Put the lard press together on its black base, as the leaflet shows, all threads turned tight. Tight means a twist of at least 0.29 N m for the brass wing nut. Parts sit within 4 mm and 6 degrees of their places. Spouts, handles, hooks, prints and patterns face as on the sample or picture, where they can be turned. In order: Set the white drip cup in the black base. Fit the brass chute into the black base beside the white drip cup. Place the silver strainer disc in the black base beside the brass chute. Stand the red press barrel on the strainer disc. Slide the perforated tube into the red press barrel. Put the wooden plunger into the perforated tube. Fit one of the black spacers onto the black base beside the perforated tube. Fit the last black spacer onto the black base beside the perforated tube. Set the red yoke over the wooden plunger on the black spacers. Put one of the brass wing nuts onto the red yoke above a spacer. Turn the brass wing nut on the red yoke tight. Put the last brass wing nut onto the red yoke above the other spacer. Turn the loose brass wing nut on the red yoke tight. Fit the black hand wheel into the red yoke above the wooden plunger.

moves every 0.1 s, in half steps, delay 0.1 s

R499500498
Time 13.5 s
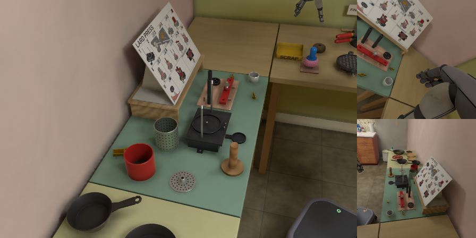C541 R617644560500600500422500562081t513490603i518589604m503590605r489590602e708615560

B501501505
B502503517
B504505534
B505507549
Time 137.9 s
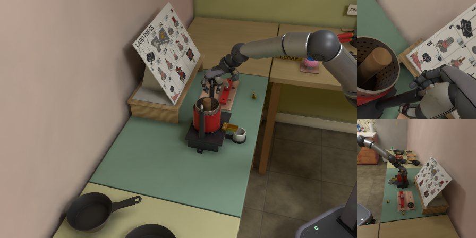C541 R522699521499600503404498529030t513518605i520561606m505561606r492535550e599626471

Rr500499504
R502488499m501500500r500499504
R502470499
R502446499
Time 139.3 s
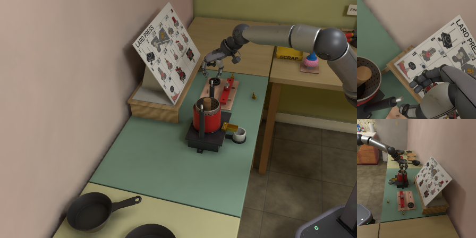C541 R522681521499600503404498529030t513518605i520561606m506561606r492534555e602624468

R522524545t500492500i500508500m500508500
R536542576497500499500
R546552596
R551558607497500499500
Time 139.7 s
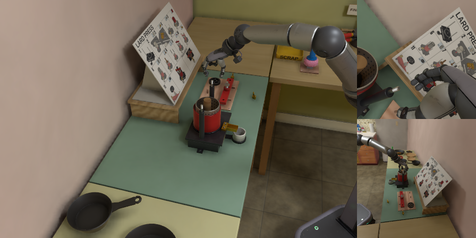C541 R526686530499600503404498529045t513511605i520568606m506569606r492534555e602623477

R552560609
R551562607499500498500e503514598
R552566604e502524596
R549576599499502498500
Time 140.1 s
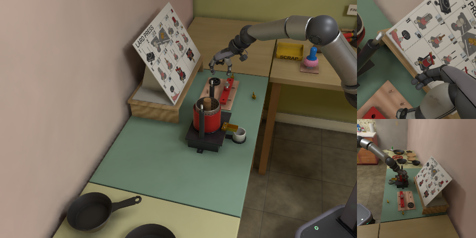C541 R535697550500600501404499529046t513510605i520568606m506569606r492534556e603625495

R542584589
R533582567
R521574541500500500500
R511548517
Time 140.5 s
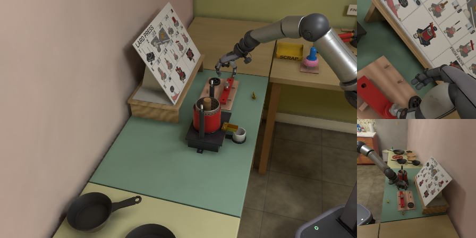C541 R542711565500600500405500530046t513510605i520569606m506569606r492534556e604631510

hold
hold
hold
hold
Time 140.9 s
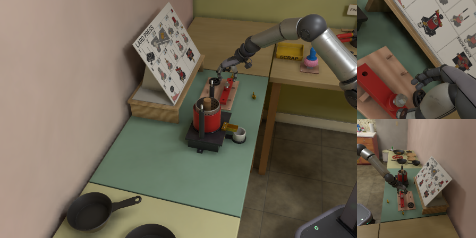C541 R543716566500600500405500530046t513510605i520569606m506569606r492534556e604632512

hold
hold
R499496498
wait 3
R503516501498500501500
R503536501498498501500
R503558501e489530524
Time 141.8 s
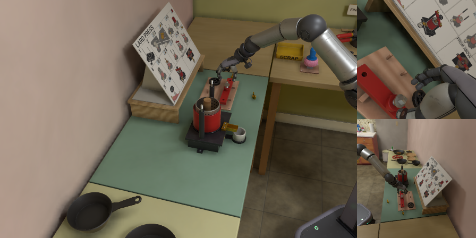C541 R543717567500600500404500530046t513510605i520569606m506569606r492534556e604633514

R501568502e483536522
R502564499e488534522
R502552499
R502530499
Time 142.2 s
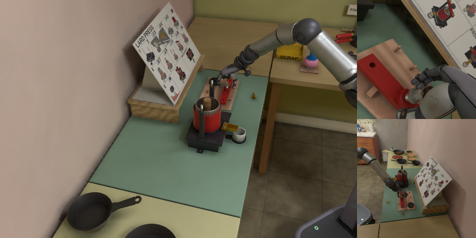C541 R543729567500600500404500529046t513510605i520569606m506569606r492534556e602639518

R502512499
hold
hold
Rt500505500i500496500m500495500
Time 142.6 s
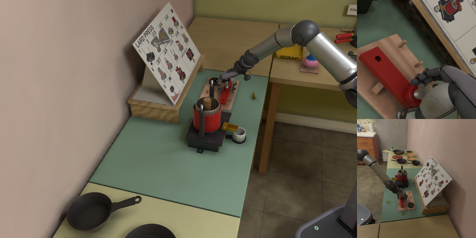C541 R543731567500600500404500529046t513510605i520569606m506569606r492534556e602640519

Rt500506500i500495500
Rm500494500
Rt500505500i500494500m500494500
Rt500504500i500494500m500494500
